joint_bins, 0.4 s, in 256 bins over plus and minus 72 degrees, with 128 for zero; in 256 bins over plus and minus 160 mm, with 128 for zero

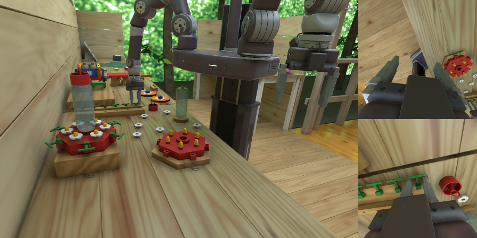R joints 64 22 82 66 16 13 34, 192 -427 39, 3 8 -100, -91 40 0, 30. L joints 53 14 15 126 1 24 -19, 236 423 267, 1 1 -100, 57 -82 0, 94. Torso joints 825. Base. Camera 819 589 405, -64 -67 -37, -73 68 4

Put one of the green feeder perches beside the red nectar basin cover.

128 128 128 128 128 128 128 1 128 128 128 128 128 128 128 255 128 128 128 128
